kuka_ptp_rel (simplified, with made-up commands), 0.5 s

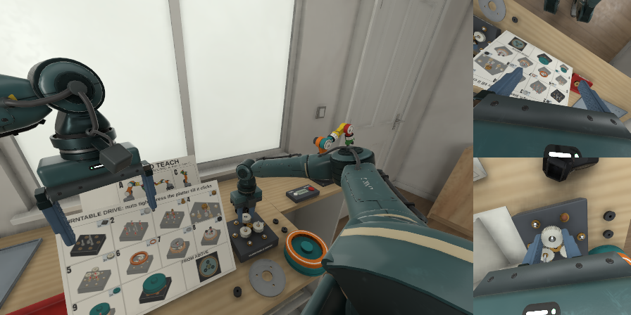R joints 93 68 -111 86 92 -72 -147, 463 -444 86, 1 0 -100, -28 -96 0, 38. L joints 111 2 -82 78 -71 102 -100, 411 -64 357, 0 0 -100, 0 100 0, 110. Torso joints 389. Base. Camera 96 -61 572, 68 -62 -40, -67 -74 0

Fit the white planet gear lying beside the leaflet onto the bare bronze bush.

R: PTP_REL {A1 0.63, A2 0.32, A3 0.46, A4 0.36, A5 -0.04, A6 -1.00, A7 0.05}
R: GRIP(30.1)
L: PTP_REL {A1 0.06, A2 0.20, A3 0.07, A4 0.39, A5 0.06, A6 -0.03, A7 0.21}
